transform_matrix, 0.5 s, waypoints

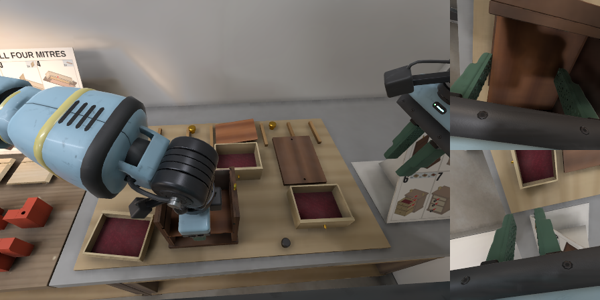R 369 -296 257, 0 0 -100, 100 1 0, 24. L 365 39 94, 14 1 -99, 99 2 14, 78. Base. Head -3 50. Camera 185 -4 521, 64 -3 -77, -5 -100 0
right matrix: -0.006 1.000 -0.003 0.369 1.000 0.006 0.003 -0.296 0.003 -0.003 -1.000 0.257; gripper: 0.024
left matrix: -0.019 0.990 0.143 0.365 1.000 0.018 0.010 0.039 0.008 0.143 -0.990 0.094; gripper: 0.078
base: 0.000 0.000 0.000
head: -0.052 0.874

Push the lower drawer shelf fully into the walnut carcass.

right matrix: -0.006 1.000 -0.005 0.369 1.000 0.006 0.003 -0.296 0.003 -0.005 -1.000 0.256
left matrix: -0.019 0.990 0.143 0.361 1.000 0.017 0.010 0.039 0.007 0.143 -0.990 0.107
head: -0.054 0.874
